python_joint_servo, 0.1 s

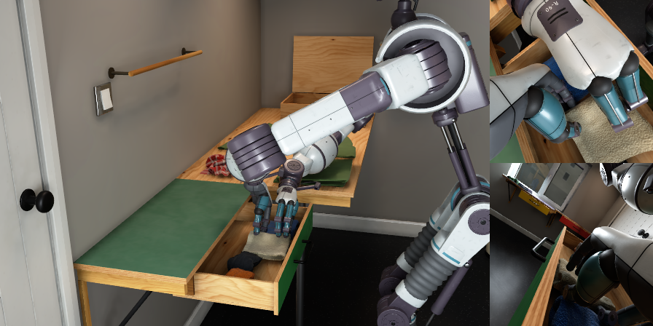R joints 57 44 -81 108 111 -23 -75, 439 69 722, 0 50 -86, -1 86 50, 31, tips 22 32 153, 30 83 154, 6 84 154. L joints 87 35 -101 106 63 -66 -13, 530 67 719, 1 50 -86, 0 86 50, 31, tips 21 -32 153, 30 -83 154, 6 -83 154. Torso joints 487. Base. Camera 105 1658 1491, 27 -91 -31, -96 -28 -2
right.servo_j([1.002, 0.769, -1.407, 1.886, 1.930, -0.402, -1.308])
right.gripper.move(0.031)
right.move_thumb(0.022, 0.032, 0.153)
right.move_index(0.030, 0.083, 0.154)
right.move_middle(0.006, 0.084, 0.154)
left.servo_j([1.526, 0.608, -1.762, 1.856, 1.107, -1.156, -0.222])
left.gripper.move(0.031)
left.move_thumb(0.021, -0.032, 0.153)
left.move_index(0.030, -0.083, 0.154)
left.move_middle(0.006, -0.083, 0.154)
torso.move(0.487)
base.move(0.000, 0.000, 0.000)

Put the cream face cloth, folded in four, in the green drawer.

right.servo_j([1.003, 0.775, -1.406, 1.891, 1.931, -0.403, -1.307])
right.gripper.move(0.030)
right.move_thumb(0.022, 0.033, 0.153)
left.servo_j([1.526, 0.610, -1.758, 1.862, 1.110, -1.153, -0.222])
left.gripper.move(0.030)
left.move_thumb(0.021, -0.033, 0.153)
left.move_middle(0.006, -0.084, 0.155)
